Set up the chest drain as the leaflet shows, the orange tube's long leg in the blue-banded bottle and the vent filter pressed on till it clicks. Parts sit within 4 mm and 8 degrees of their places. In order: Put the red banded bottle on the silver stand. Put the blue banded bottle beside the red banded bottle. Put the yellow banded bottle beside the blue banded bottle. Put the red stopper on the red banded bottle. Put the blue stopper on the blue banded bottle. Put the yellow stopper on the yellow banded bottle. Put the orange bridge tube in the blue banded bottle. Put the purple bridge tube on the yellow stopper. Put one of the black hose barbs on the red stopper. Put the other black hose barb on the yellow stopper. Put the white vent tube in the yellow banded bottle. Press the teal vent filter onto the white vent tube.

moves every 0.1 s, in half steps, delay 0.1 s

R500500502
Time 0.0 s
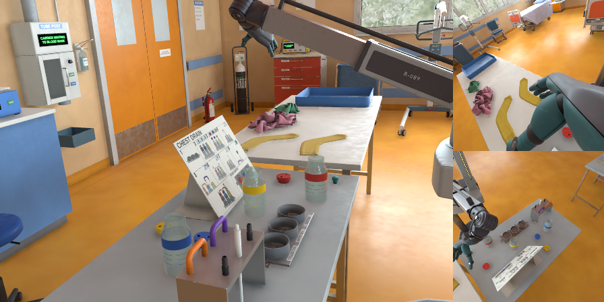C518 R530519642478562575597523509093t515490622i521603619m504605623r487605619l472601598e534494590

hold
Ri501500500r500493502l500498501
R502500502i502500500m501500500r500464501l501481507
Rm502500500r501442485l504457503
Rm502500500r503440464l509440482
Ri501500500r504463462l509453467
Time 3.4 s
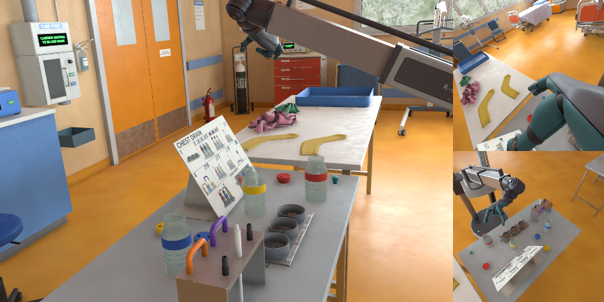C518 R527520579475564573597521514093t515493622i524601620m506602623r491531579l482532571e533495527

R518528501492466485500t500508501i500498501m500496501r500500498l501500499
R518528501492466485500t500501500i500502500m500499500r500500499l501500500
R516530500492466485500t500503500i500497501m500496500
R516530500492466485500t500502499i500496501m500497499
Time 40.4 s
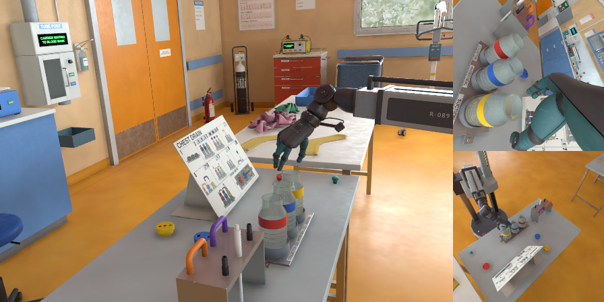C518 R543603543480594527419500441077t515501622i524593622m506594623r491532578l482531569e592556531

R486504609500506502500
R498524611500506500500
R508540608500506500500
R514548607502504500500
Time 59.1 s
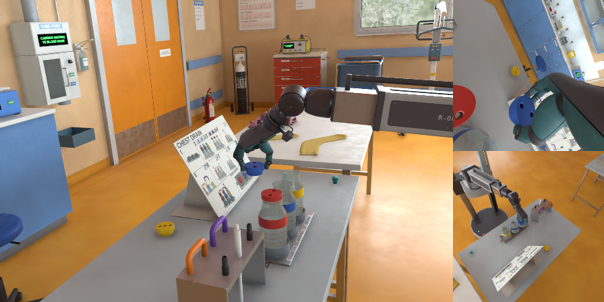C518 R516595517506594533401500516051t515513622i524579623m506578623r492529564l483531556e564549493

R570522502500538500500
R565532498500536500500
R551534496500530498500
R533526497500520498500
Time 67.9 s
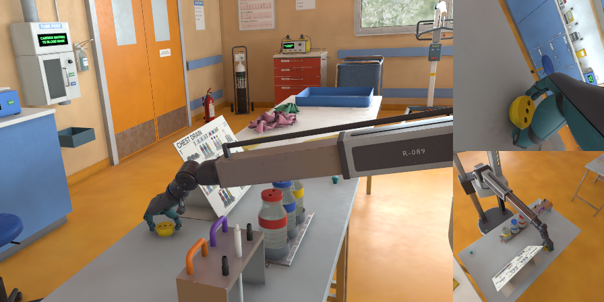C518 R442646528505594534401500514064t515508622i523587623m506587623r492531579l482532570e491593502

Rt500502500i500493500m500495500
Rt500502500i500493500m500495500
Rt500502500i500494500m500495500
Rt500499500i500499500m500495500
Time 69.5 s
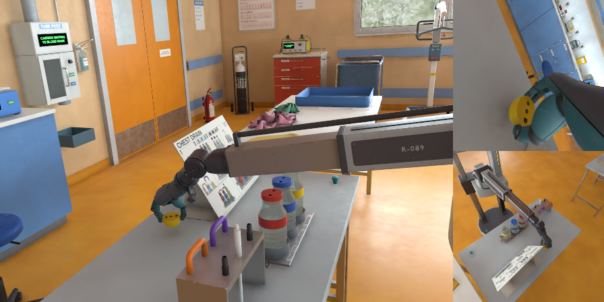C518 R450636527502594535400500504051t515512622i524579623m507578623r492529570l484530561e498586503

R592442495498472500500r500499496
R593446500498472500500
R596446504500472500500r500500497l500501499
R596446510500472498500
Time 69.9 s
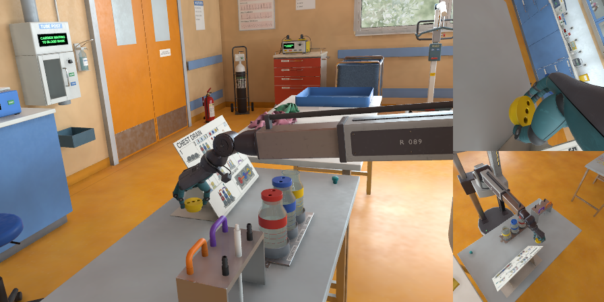C518 R469624526494594534401499484051t515512622i524579623m507578623r492528567l484530558e519575506

R595448516498472498500
R594450522498472500500r499500497l500501499
R593450524498474500500
R593448526500472498500
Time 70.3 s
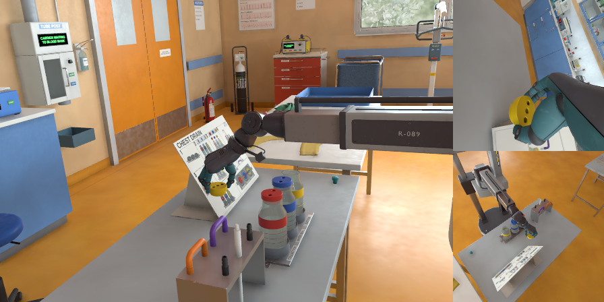C518 R489613529487594533407499464051t515513622i524579623m507578623r492528565l483531557e539566512

R593450526500472498500
R593452526498472498500
R595452526498472498500
R595452528498472498500
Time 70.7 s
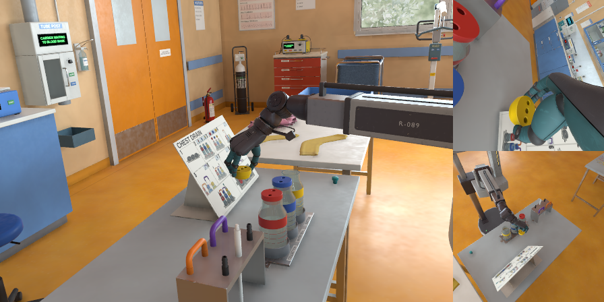C518 R508603534480594529416499446051t515513622i524579623m507578623r492528564l483531556e556557520

R597460527500472498500
R602472523500472498500
R601492517498474498500
R596516510498476498500
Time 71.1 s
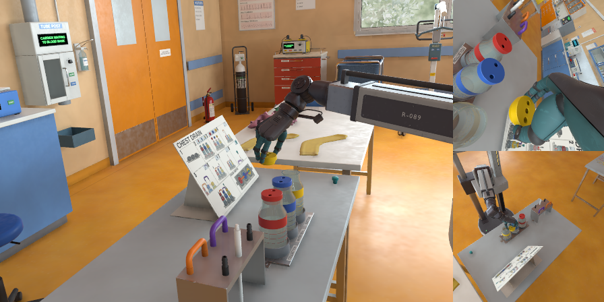C518 R529595538474593525429499430051t515513622i524579623m507578623r492528564l483531556e573550528

R580530504500480498500
R559532501500484498500
R535522499498490498500
hold
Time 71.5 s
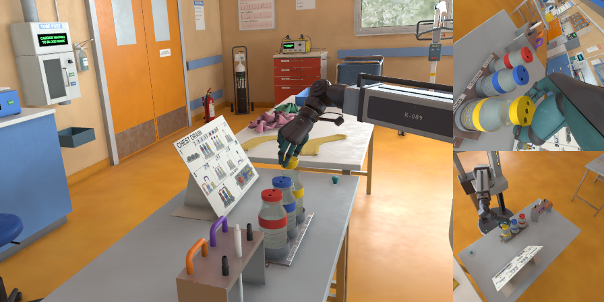C518 R544600538471593522439499421051t515513622i524579623m507578623r492528564l483531556e586553531

R502504502
R500502502500500498500
hold
R498504502499500496500
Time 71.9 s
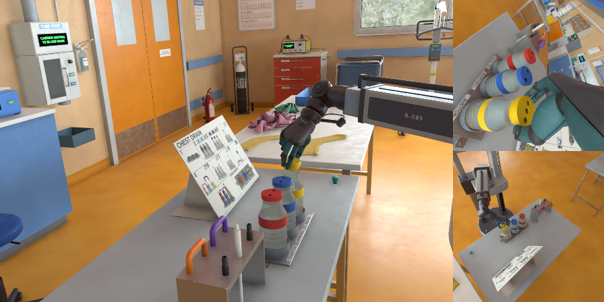C518 R545601538472594521439499421051t515513622i524579623m507578623r492528564l483531556e587554532

R493512503497502493500
R493518503497502493500
R496520501
R500518500
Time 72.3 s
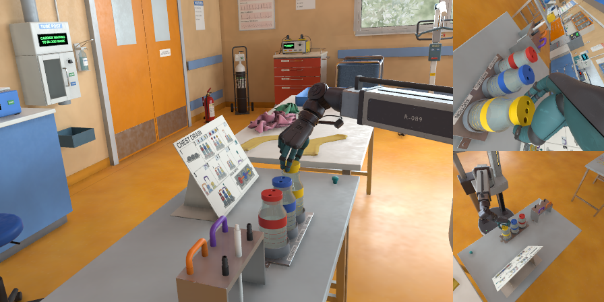C518 R544604538476595520439500421051t515513622i524579623m507578623r492528564l483531556e585556532

R500518500
R500516502
hold
hold
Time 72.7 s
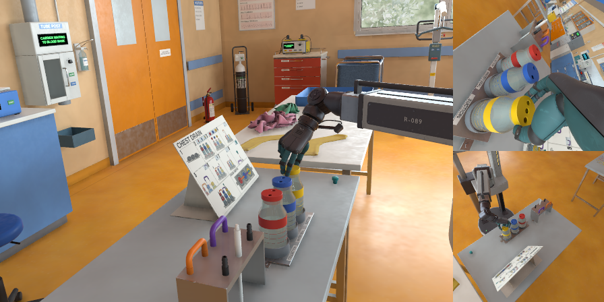C518 R544607538476595520439500421051t515513622i524579623m507578623r492528564l483531556e585559532

hold
Rt500514497i499491499m500492498
Rt500505500i500497500m500497500
Rt500499500i500501500m500501500r500500499
Rr500500499
Ri500501500m500501500r499500500
Rt500499500i500501500r499500500
Rt500497500i500503500m500503500r500500501l500500501
Rt500494499i500507500m500509500r500500503l500499504
Rt500492500i500509500m500511500r500501506l500499507
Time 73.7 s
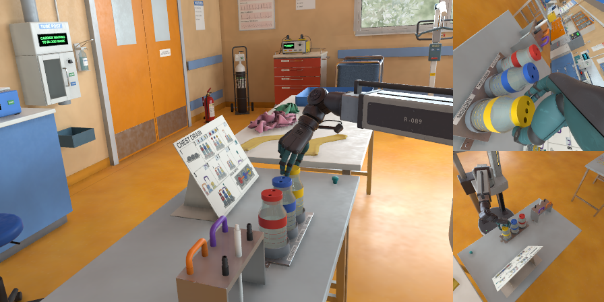C518 R544607538476595520439501421058t515509623i524583623m507582623r492528565l482531556e585559532

Rt500492500i500509499m500510500l500500505
Rt500496500r500503506l500501508
Rr500502505
R500498500t500501500r500502504l500501505
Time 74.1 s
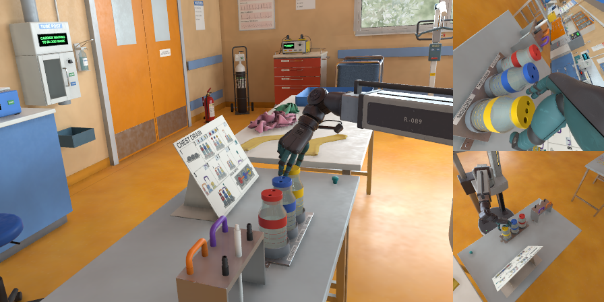C518 R544607538476595520439501421077t515501622i524592622m507593623r492530573l482531565e585559532

R500488500r500501503
R500478502r500500502l500501502
R498474502l500501502
R498478502r500500501l500501503
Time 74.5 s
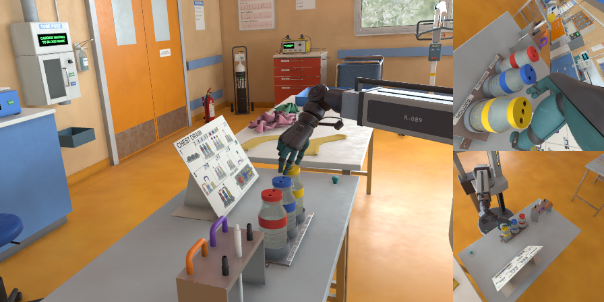C518 R544604538476595520439501421076t515502622i524593622m507593623r492531577l482532568e585557532

R500488502
R500496502
hold
hold
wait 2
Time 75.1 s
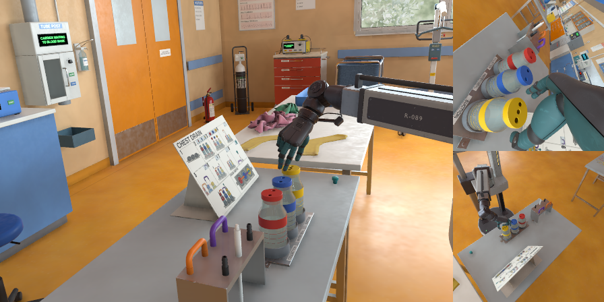C518 R544602538476595520439501421076t515502622i524593622m507593623r492532578l482532570e585554532

R498502500
hold
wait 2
R500490502
R500480502
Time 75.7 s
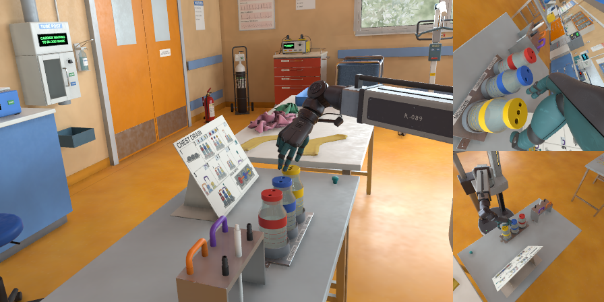C518 R544602538476595520439501421076t515502622i524593622m507593623r492532578l482532570e585554532

R500476502
R500480502
R498488502
R498496502
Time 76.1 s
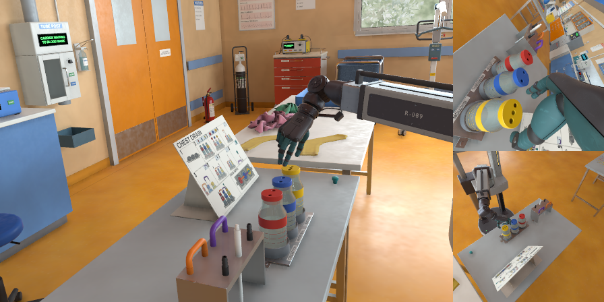C518 R544597538476595520439501421076t515502622i524593622m507593623r492532578l482532570e585551532

hold
hold
B499501500
B493504500
R500500500 B481509500
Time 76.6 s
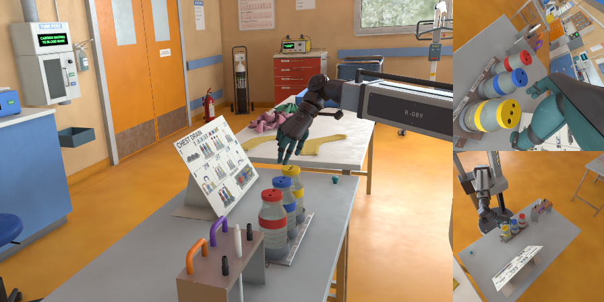C518 R544597538476595520439501421076t515502622i524593622m507593623r492532578l482532570e585550532

B467515500
B456521500
B449524500
B447525500
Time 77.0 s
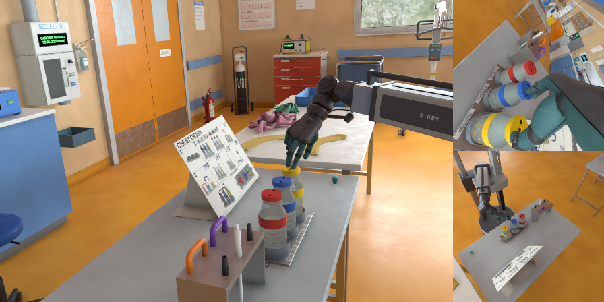C518 R551597526476595519439500421076t515502622i524593622m507593623r492532578l482532570e592550520

B448524500
B455521500
B464517499
B477511499
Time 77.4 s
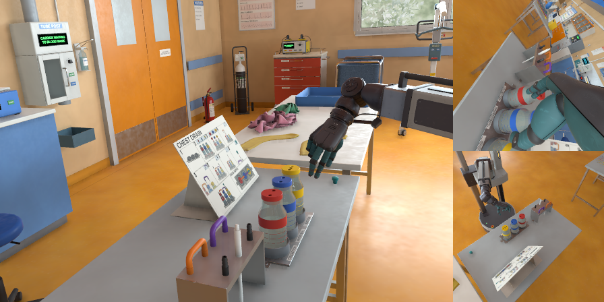C518 R563597505476595520439501421076t515502622i524593622m507593623r492532578l482532570e603550500

R497502506498500500500
hold
hold
hold
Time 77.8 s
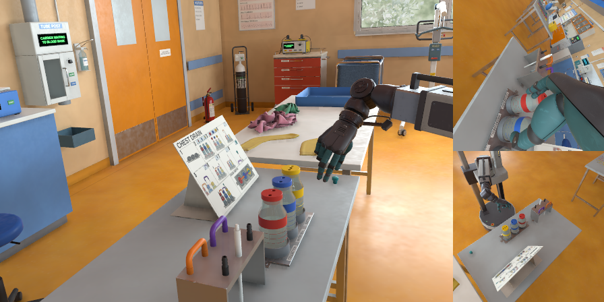C518 R565597501476595519438500421076t515502622i524593622m507593623r492532578l482532570e606550495

R484496483498506502500i500499500
R465494466494514501500t500504500i500496501m500496500
R445492447491524503500t500507500i500493501m500493500
R431488433490530502500t500510500i500490501m500490500
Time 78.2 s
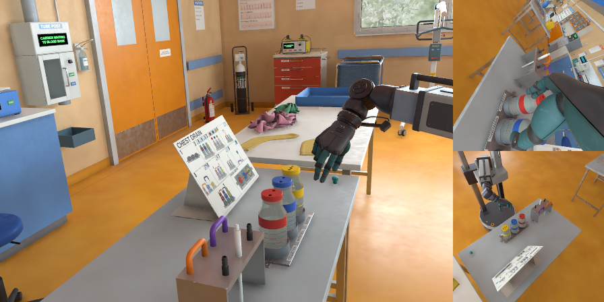C518 R562596497476595518435498424074t515502622i524591622m507593623r492532578l482532570e605550492

R426486426487532504500t500510500i500489500m500489500
R423484422487532506500t500508500i500490500m500489500
R425484422489532506500t500506500i500492500m500495500
R424484424489532506500t500505500i500497500m500495500
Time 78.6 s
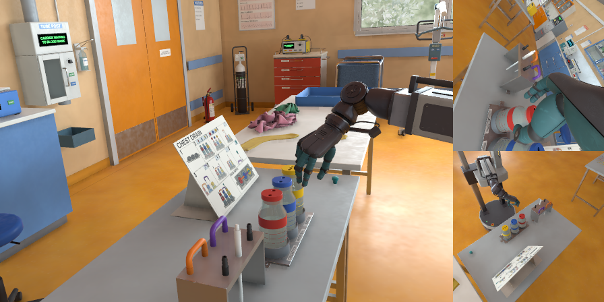C518 R547594482478596516419492441050t515514622i524579623m507579623r492532578l482532570e597549476

R424482424487532508500t500506500i500497500m500496500
R425482422489532508500t500498499i499496499m500497499
R427482420489534508500t500504498i499494499m499494498r500499497l501499498
R427480418489534508500t499499500i500499500m500499500r500500499l500500501
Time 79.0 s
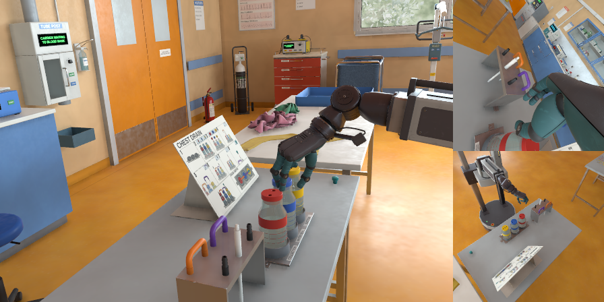C518 R532590465479597514408485463039t516519622i524573623m507574623r492532578l482532570e588548460

R430480417488534510500t499501500i500502500l500500501
R430480417490532511500t500499501m500502501r500500501
R432482417491532509500t501507499i500498500m500497499r500499499l501500500
R432486415491532509500t500502500i500501500m500501500r499500500l501500500
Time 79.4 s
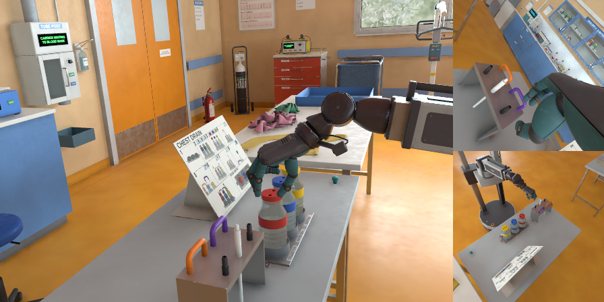C518 R517586448477596512403478488038t515519622i523573623m506573623r492532578l482532570e578547441

R430492417490532511500t500504499i500501500m500499500
R427498418490532511500t500499500m500502500
R421512432493530509500m500501500
R415526447493530509500
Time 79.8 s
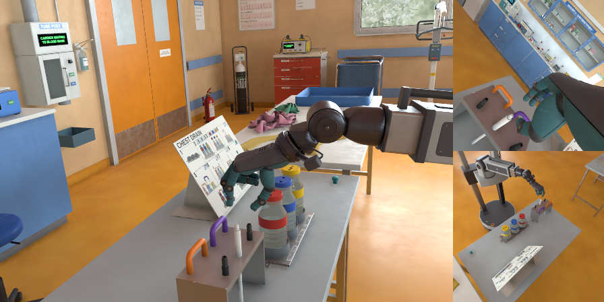C518 R502584430474596512405472512034t515523621i523573623m506572623r491531578l482532570e567547421

R414540477492526511500
R421552502494522511500
R441550515497516510500
R465540517499512506500
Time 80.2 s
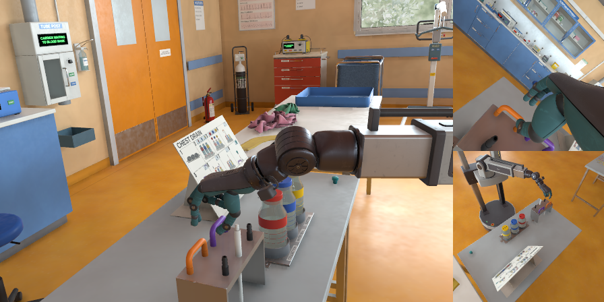C518 R484592423470594513411467532036t515522621i523573623m506573623r491532578l482532570e551555411

R486522514
R495508507500502502500
hold
R501500504
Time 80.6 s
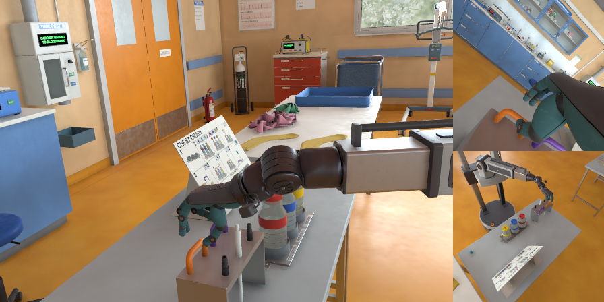C518 R479598425468594514414465537036t515522621i523573623m506573623r491532578l482532570e546560411

hold
hold
hold
R501498504
hold
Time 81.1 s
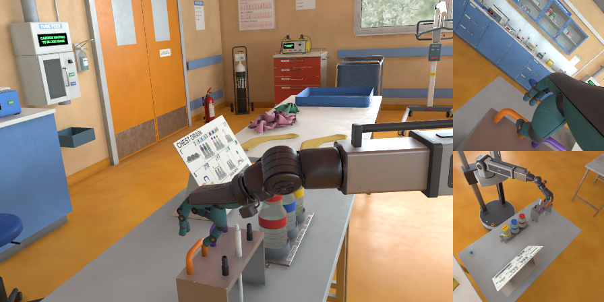C518 R479598425467593514414464537036t515522621i523573623m506573623r491532578l482532570e546560411

hold
hold
R499516506500502500500
R499532510498504500500
R499538508
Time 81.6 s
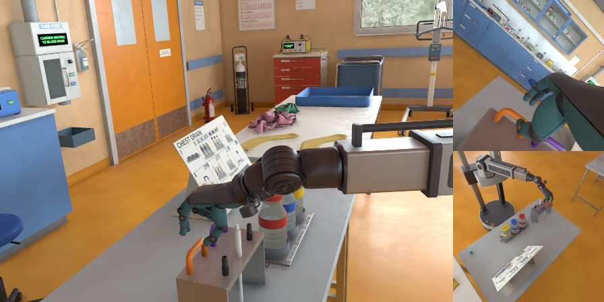C518 R480599426467593514414464537036t515522621i523573623m506573623r491532578l482532570e546561411

R499532504
R500520502
hold
hold
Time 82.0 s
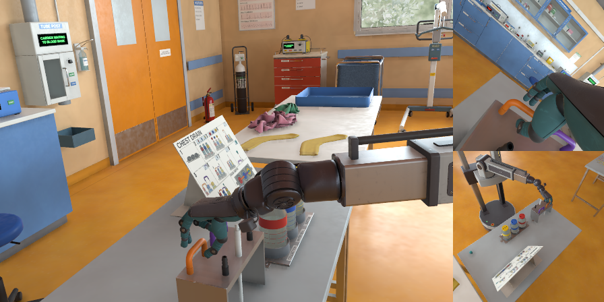C518 R479605426468594514415465538036t515522621i523573623m506573623r491532578l482532570e546567412

hold
Rt500508501i498497500m498497501
Ri499497500
Rt500509501i499497500m498497501
Rt501510499i500497500m498496500
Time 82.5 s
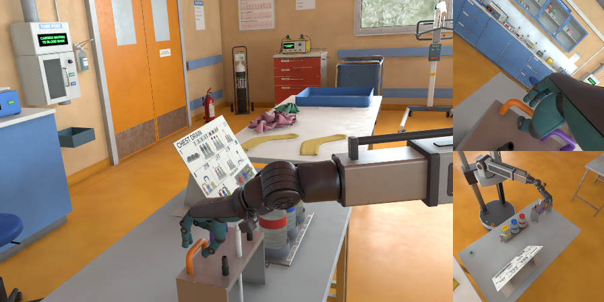C518 R479605426468594514415465538027t515529622i522571623m505570623r491532578l482532570e546567412

Rt502511499i500497500m499496501
Rt502510499i500497500
Rt501506499i500497500m500497500
Rt500502500i500497500m500496500
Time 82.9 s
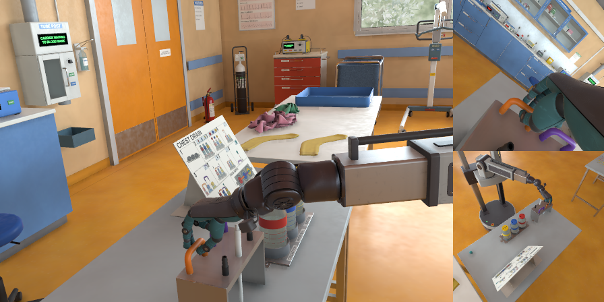C518 R479605426468594514415465538012t517540622i522567623m503567624r491532578l482532570e546567412

Rt500503499i500497500
Rt500505498i500497500
Rt499506498i499497500
hold
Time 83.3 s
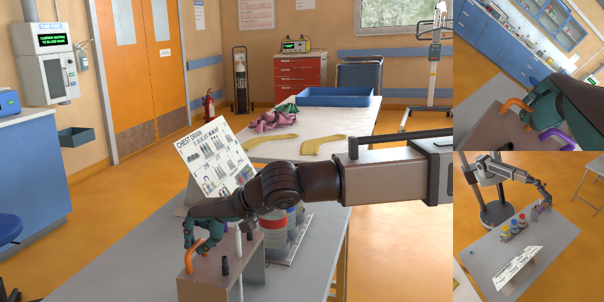C518 R479605426468594514415465538010t517541622i522566623m503565625r491532578l482532570e546567412

R501498504t499506497
R501476504t499506497i499494499
R500450502
R500430502
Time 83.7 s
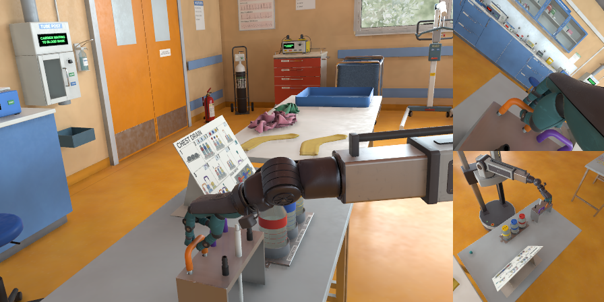C518 R479602427468594514415465538009t516540621i521564623m503565625r491532578l482532570e546565412

R500418502
R500412502
R500412502
R500412502
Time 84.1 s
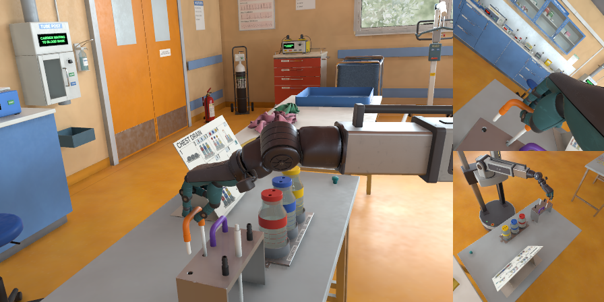C518 R479584426468594514415465538009t515540622i521564623m503565625r491532578l482532570e546551412

R499412504
R499402504500500502500
R501394508497500504500
R510396526495500503500
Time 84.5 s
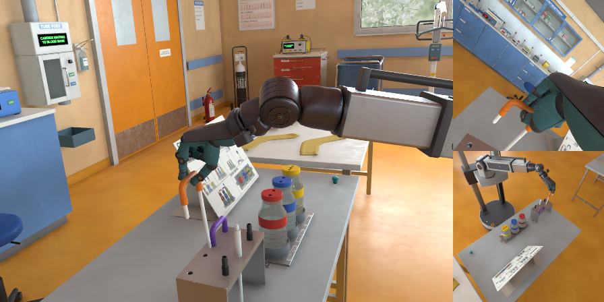C518 R479564427467593514415464538009t515540621i521564623m503565625r491532578l482532570e546535412

R523406546497500504500
R542428569
R554454583502500500500
R561478592
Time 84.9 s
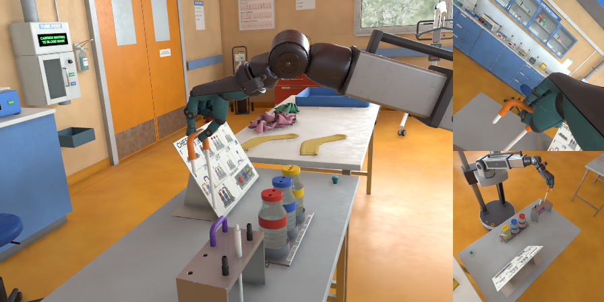C518 R486547437465593512415463539009t515540621i521564623m503565625r491532578l482532570e550519420

R562492596504498501500
R564502599
R564504599
R564504599502500498500
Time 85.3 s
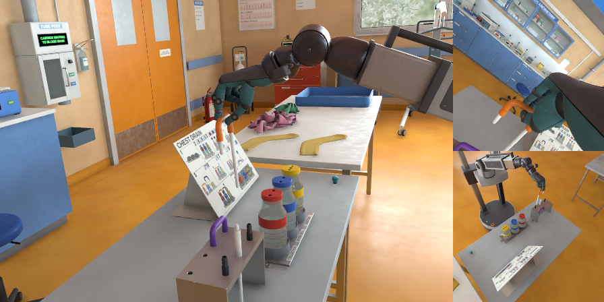C518 R499545457465593513415462537009t515540621i521564623m503565625r491532578l482532570e563518435

R564504599504500499500
R564506599
R564510599
R564514599502500500500
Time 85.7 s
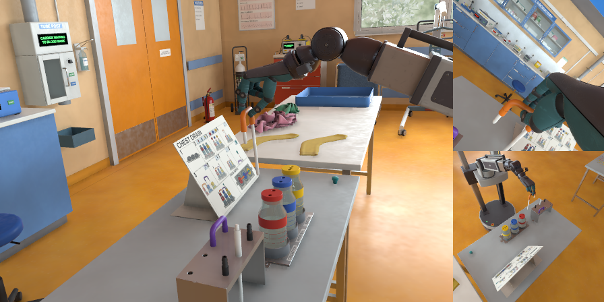C518 R513546477465592515415462536009t515540621i521564623m503565625r491532578l482532570e575519451

R564518597
R559530590502500500500
R555540581
R541544561500500502500
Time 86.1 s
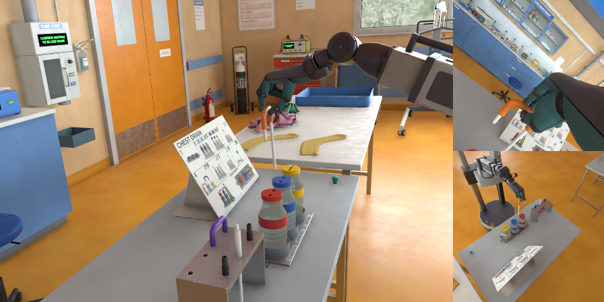C518 R526551496464592515415461535009t515540621i521564623m503565625r491532578l482532570e586523467

R528538541498500502500
R513524520
hold
hold
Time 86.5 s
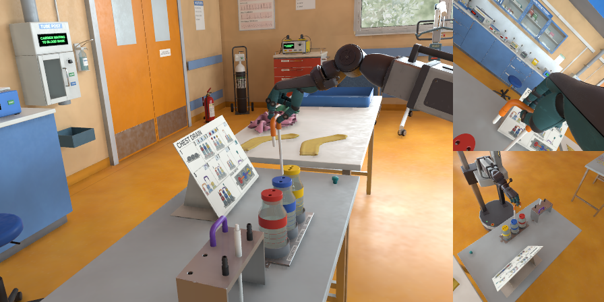C518 R531558503463592514415460535009t515540621i521564623m503565625r491532578l482532570e592530474

hold
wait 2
R498500500
hold
hold
